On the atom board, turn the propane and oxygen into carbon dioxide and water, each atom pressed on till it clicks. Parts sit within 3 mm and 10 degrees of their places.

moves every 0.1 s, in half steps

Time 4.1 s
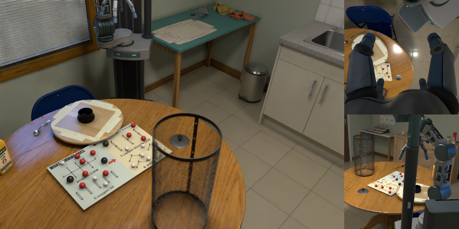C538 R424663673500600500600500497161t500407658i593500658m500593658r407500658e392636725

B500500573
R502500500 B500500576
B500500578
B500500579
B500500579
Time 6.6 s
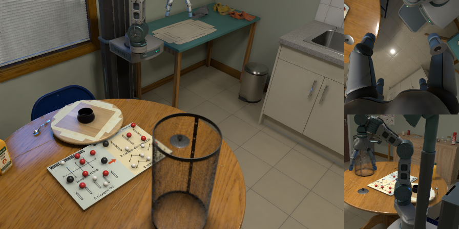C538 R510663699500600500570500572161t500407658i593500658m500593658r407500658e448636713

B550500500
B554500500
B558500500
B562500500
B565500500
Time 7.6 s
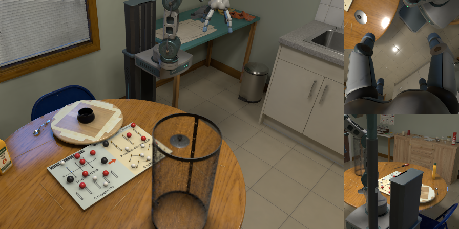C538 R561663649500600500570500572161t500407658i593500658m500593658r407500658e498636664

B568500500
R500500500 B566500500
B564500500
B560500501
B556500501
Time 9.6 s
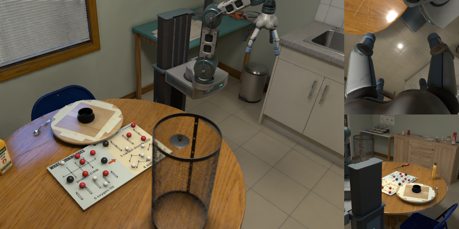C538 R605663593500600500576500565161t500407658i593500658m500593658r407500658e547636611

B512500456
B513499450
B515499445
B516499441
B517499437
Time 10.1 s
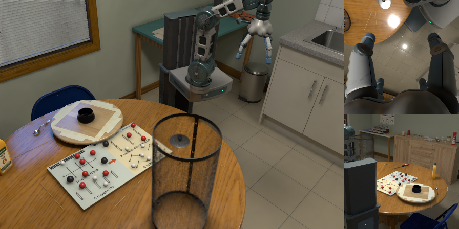C538 R593663572500600500588500548161t500407658i593500658m500593658r407500658e541636603

B519499432
B520499429
B520499425
B521498422
B522498420
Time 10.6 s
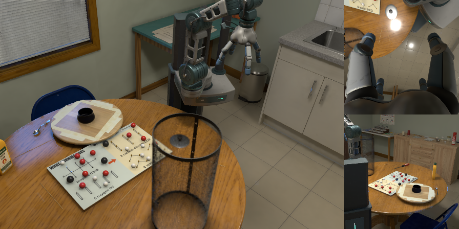C538 R570663548500600500598500520161t500407658i593500658m500593658r407500658e529636593

R498500498 B522498420
B522498420
B522498419
B522498419
B522498420
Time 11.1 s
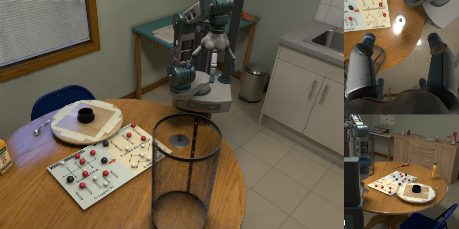C538 R538663531500600500599500488161t500407658i593500658m500593658r407500658e514636586

B522498422
B521498425
B520498427
B519498430
B519498434
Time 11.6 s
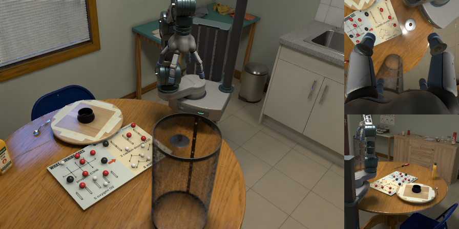C538 R506663524500600500592500460161t500407658i593500658m500593658r407500658e498636585

B518499438
B516499443
B514499446
B513499451
R502500500 B512499457
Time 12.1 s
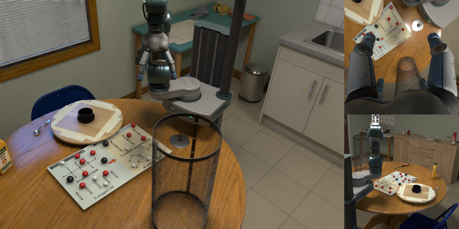C538 R482663526500600500581500442161t500407658i593500658m500593658r407500658e486636586

B510499463
B508499469
B506499476
B504499483
R502500498 B503499489
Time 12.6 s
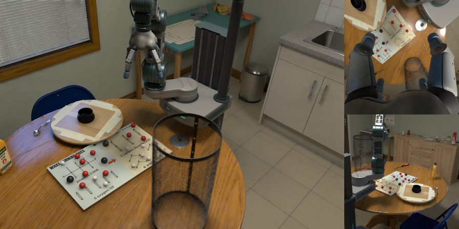C538 R471663528500600500575500434161t500407658i593500658m500593658r407500658e481636588

hold
hold
hold
hold
hold
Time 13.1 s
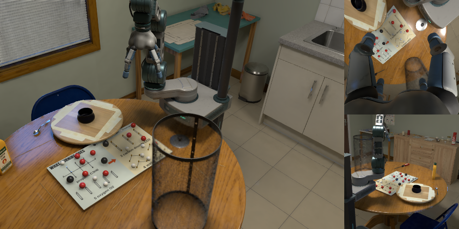C538 R471663528500600500575500434161t500407658i593500658m500593658r407500658e480636588

R498514498t500506500i494500500m500494500r506500500 B500500500
R497530493500502500500t500512500i488500500m500488500r512500500
R495548489500504500500t500512500
R494562485500504500500t500511499i489500499m500489499r511500499
R492572483500504500500t500511500i489500500m500489500r511500500
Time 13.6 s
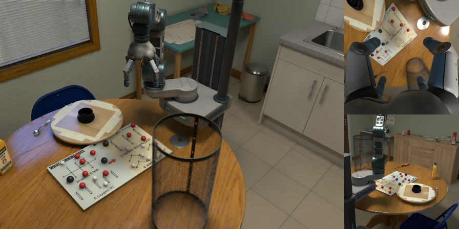C538 R470674525500600500574500432139t500422657i580500658m500580658r420500658e480636591

R490578482500506500500t500511500i489500500m500489500r511500500
R490580482498506500500t500512500i488500500m500488500r512500500
R492580483498506500500t500511500i489500500m500489500r511500500
R492580483t500511500i489500500m500489500r511500500
R493580481500504500500t500512500i489500500m500489500r511500500
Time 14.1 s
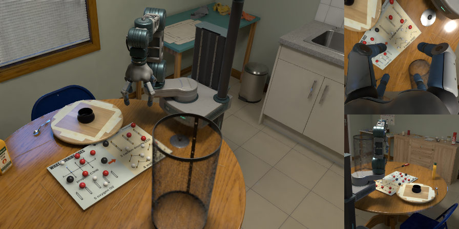C538 R468696520500600500570500429106t500439658i563500658m500563658r437500658e479636591

R491580480500506500500t500512500i489500500m500489500r511500500
R490580482498506500500t500512500i488500500m500488500r512500500
R492582483498506500500t500512500i488500500m500488500r512500500
R492582483t500512500i488500500m500488500r512500500
R493584481500504502500t500512500i488500500m500488500r513500500
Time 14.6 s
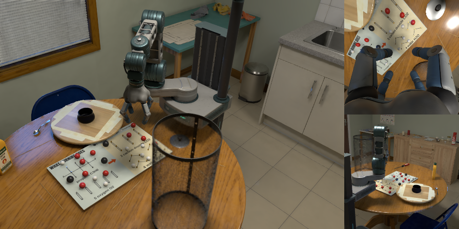C538 R465719515500600500567500426070t500458658i547500658m500547658r453500658e478637585

R493584481500506502500t500513500i487500500m500487500r513500500
R492584483498506500500t500513500i487500500m500487500r513500500
R490586482498506500500t500513500i487500500m500487500r513500500
R490586482500506500500t500506500i487500500m500487500r513500500
R493586481500504500500t500505500i494500500m500494500r506500500
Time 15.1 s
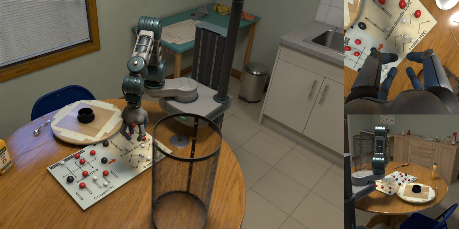C538 R463742510500600501563500422035t500474658i528500658m500529658r472500658e475640572

R493588481498504500500i494500500m500494500r506500500e485528447
R490588482498506502500t500505498i494500497m500494497r506500497
R490586482498506502500t500511495i484500493m500483493r517500493
R493584481498506500500t500499500i498500500m500498500r501500500
R494568485i502500502m500502502
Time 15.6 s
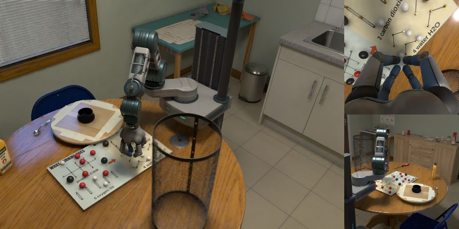C538 R461765506501600501559500419019t500481656i518500655m500518655r482500655e471648557

R495548491500502502500
R499524496t500498501
hold
hold
hold
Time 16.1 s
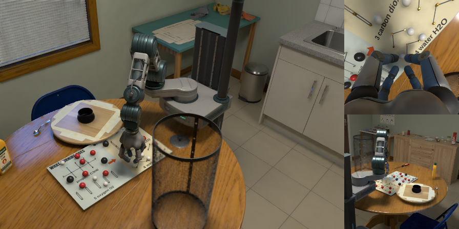C538 R460770505500600500558501419028t500476657i523500658m500523658r476500657e471651552

R500516498
R500532498
R500538500
R502538500
R502534500
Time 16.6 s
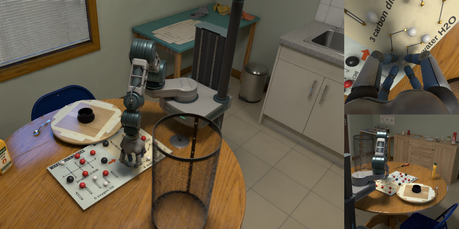C538 R461778505500600500558501419028t500476657i523500658m500523658r476500657e470655547

R500528500t500505500i495500500m500495500r505500500
R500518500
R500508500t500505500i495500500m500495500r505500500
R500504500t500505500i495500500m500495500r505500500
Rt500503499i495500498m500495498r505500498
Rt500507496i488500494m500488494r511500494
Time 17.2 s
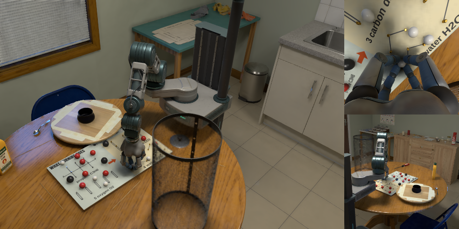C538 R461782505500600500558500419018t500482658i518500658m500519658r481500658e470657545

R500500500t500511493i482500489m500482489r517500490
R500484500i483500490
R500468500m500483491
R504462501500504500500m500484491
R508464499500512498500
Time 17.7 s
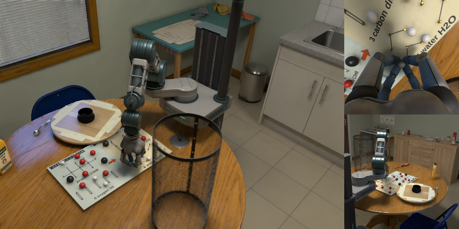C538 R461776505499600500557500418016t500483656i517500657m500517657r483500657e470654548

R518478499500522498500
R523492497500528500500
R519500497500520500500
hold
hold
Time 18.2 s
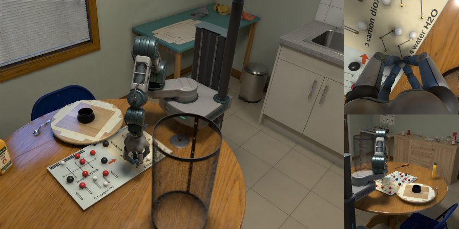C538 R465774504500600500543500410016t500483656i517500657m500517657r483500657e472652548

hold
R500518500t500514493i478500487m500478487r521500487
R500534500t500525484i462500471m500462471r537500472
R500534500t500536472i450500451m500450451r549500452
R500524500i450500450m500450450r549500451e497516493
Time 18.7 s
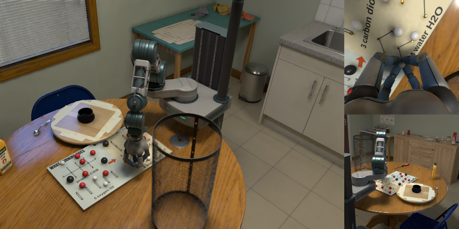C538 R465779504500600500543500410014t500484656i516500656m500516656r484500656e472655545

R500520502
R500522502
R500528500m500450450
R500530502
R500532502
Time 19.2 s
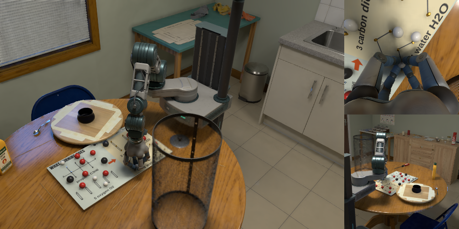C538 R465782504500600499543499410013t500484655i516500656m500516656r484500656e471658544

R500530502
R500516502
R500502502
R500498502
hold
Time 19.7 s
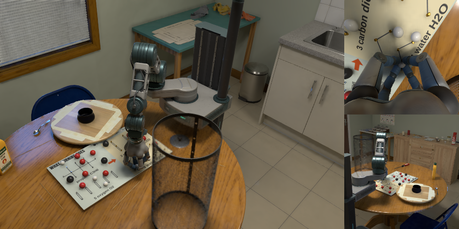C538 R465782504500600500543500410013t500484655i516500656m500516656r484500656e471657544

hold
Rt500528481i459500466m500458465r541500466
Rt500510495i484500491m500484491r516500491
Rt500499500i501500500m500501500r499500500
Rt500497500i503500500m500503500r497500500
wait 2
R500498500
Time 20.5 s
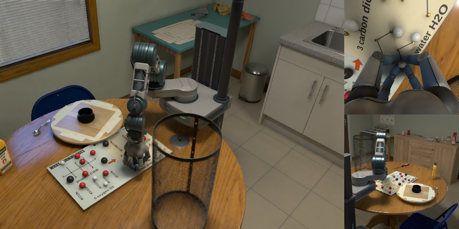C538 R465782504500600500543500410020t500481655i519500656m500520657r480500656e471657544

R500484500
R500468500
R495460495500502500500i501500500m500501500r499500500
R488462488500504500500t500499501i502500501r499500501
R473474474500508500500t500498502m500502501r498500501
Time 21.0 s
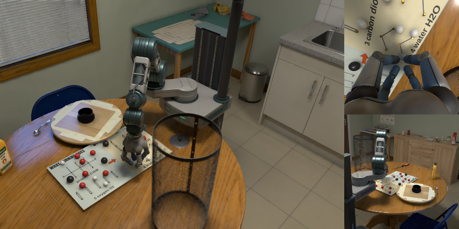C538 R463774502500600500541500409022t500480656i520500657m500521657r480500656e472653548

R461484462500512500500t500497502i502500501r498500501
R446490450500516500500t500498501
R436494440500520500500
R430498436500522500500i501500500m500501500
R430502436500522502500
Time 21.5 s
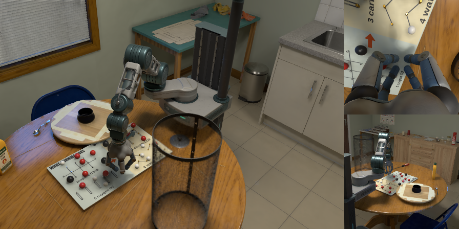C538 R447772488501600500525500403025t500478657i522500657m500522657r478500657e465659541

R432506438500522502500
R434510440500522502500
R446510450500518500500
R463508464498512500500
R480502483
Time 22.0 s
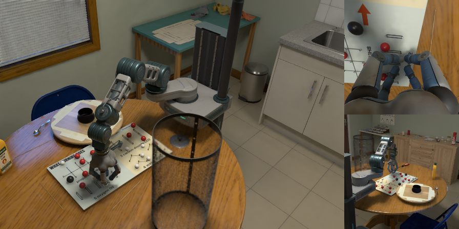C538 R433774475501600501510500400026t500478657i522500657m500523657r478500657e459670531

hold
R500500500500500502500
hold
hold
R500518500
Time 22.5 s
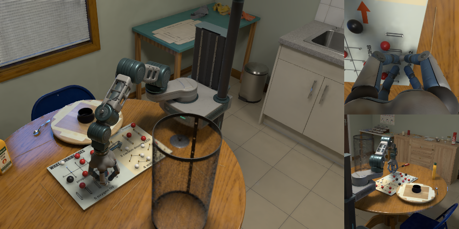C538 R433774475500600500510500400026t500478657i522500657m500523657r478500657e459670530

R500534500
R500538500
R500530500t500505500i496500500m500496500r504500500
R500518502
R500510500t500505500i496500500m500496500
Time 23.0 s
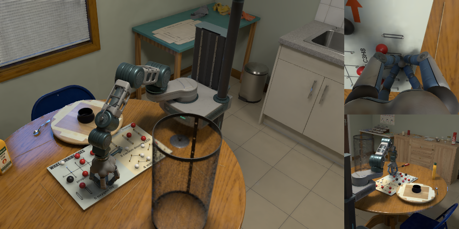C538 R433782475500600500510500400019t500482658i519500657m500520657r481500657e458674528

Rt500503500i496500500m500495500r504500500
Rt500503498i496500498m500496498r504500498
Rt500507496i490500495m500489495r510500495
R500500500t500511494i483500491m500483491r516500491
R500484500t500511494i483500491m500483490r517500491
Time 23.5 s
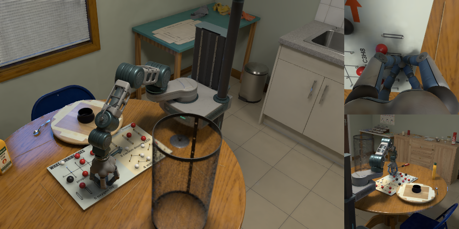C538 R433781475500600500510500400016t500483657i518500657m500518657r483500657e458674528

R500468502r516500491e501486518
R505460507e503480521
R512462512m500484491
R529474526t500510495
R544486543
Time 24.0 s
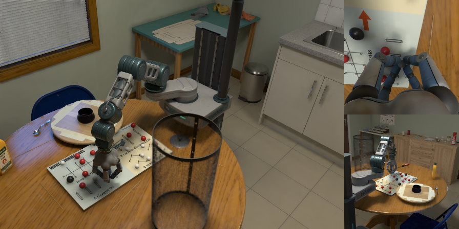C538 R437773479500600500510500400016t500484656i517500657m500518657r483500656e460668533

R560492561
R573492569
R578494574
R578496576
R576498577
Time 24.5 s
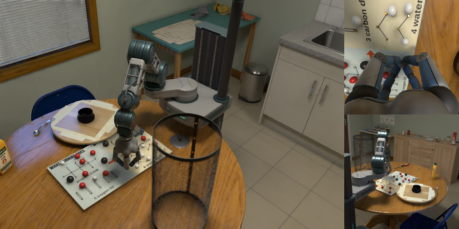C538 R457772498499600500510500400016t500484656i517500657m500518657r483500656e468655545

R578500576
R578502576
R578504576
R578508576
R575508573
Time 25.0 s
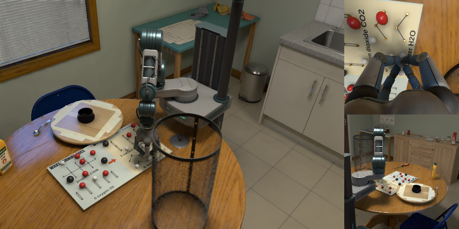C538 R478773518499600500510500400016t500484656i517500657m500518657r483500656e478647555

R560506559e526490530
R543504540e516500527
R521502521e509498511
R507502507e502500502
Re498502502
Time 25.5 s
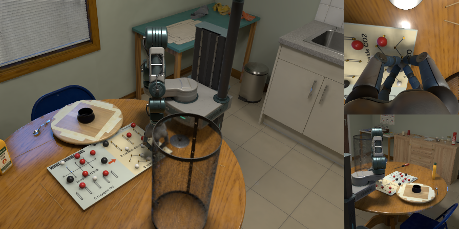C538 R486774525500600500510500400016t500484656i517500657m500518657r483500656e483645560

hold
hold
R500518498t500513493i478500487m500478487r521500488
R500532500t500525484i462500471m500462472r537500472
R500532502t500536472i450500450m500450451r549500452
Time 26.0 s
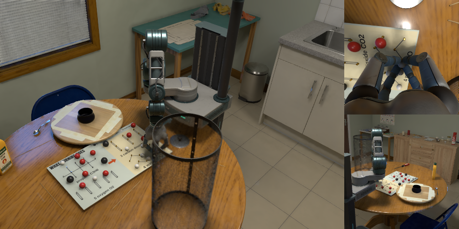C538 R486778526500600501510501400014t500484656i517500656m500517656r484500656e483647557

R500522500r549500451
R500520500m500450450
R500522500
R500528502i451500450
R500530502
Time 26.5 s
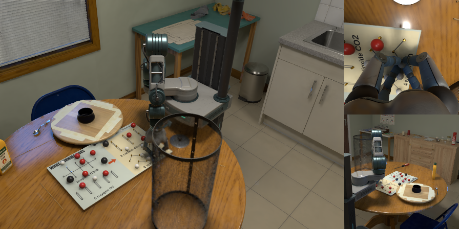C538 R486782525500600500510500400013t500485655i516500656m500517656r484500656e483650553

R500530502
hold
R498502498
hold
R498504498500500500500
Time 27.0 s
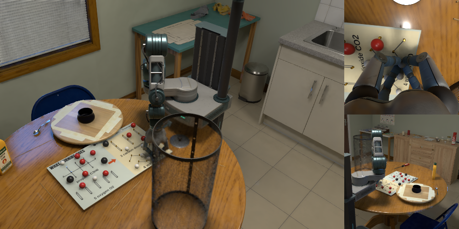C538 R486782525500600500510500400013t500485655i516500656m500517656r484500656e483650553

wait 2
Rt500520488i470500480m500470480r530500480
Rt500501500i499500500m500501500r500500501
Rt500498500i502500500m500502500r498500500
Rt500497500i503500500m500503500r497500500
Rr498500499
hold
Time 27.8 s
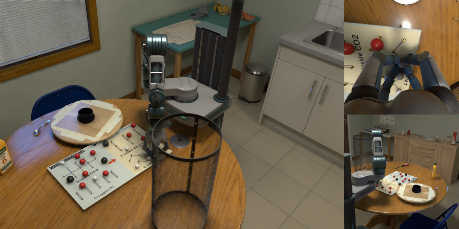C538 R486782525500600500510500400020t500481656i519500656m500520656r481500656e483650553

R500494498i501500500
R500476498
R498464498
R493460495t500499500r499500500
R482468485t500497501i502500501m500502501r498500501
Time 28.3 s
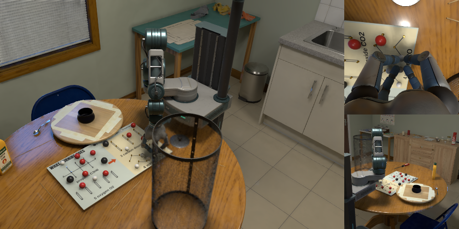C538 R485775524500600500510500400021t500480656i520500656m500520656r480500656e482646558

R472482472r497500501
R468496467t500497501i503500501m500503501
R470504470r498500501
R479504479
R489502490r499500501
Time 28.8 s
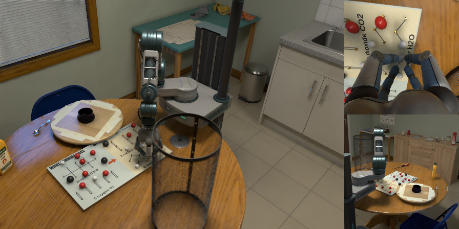C538 R478774517500600500510500400027t500477657i523500657m500523657r477500657e478648556

hold
hold
R502518500
R502536500
R500538500
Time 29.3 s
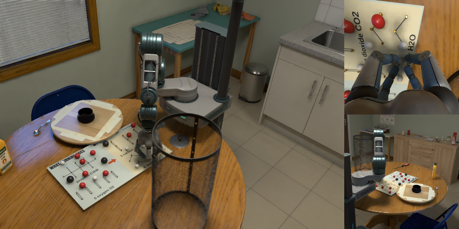C538 R478779517500600500510500400027t500477657i523500657m500523657r477500658e478650553

R498530500t500504501i496500501m500496501r505500500
R500518500
R500508498t500504500i495500500m500495500r505500500
R500506500t500505500i494500500m500494500r505500500
Rt500506498i492500497m500492497r507500497
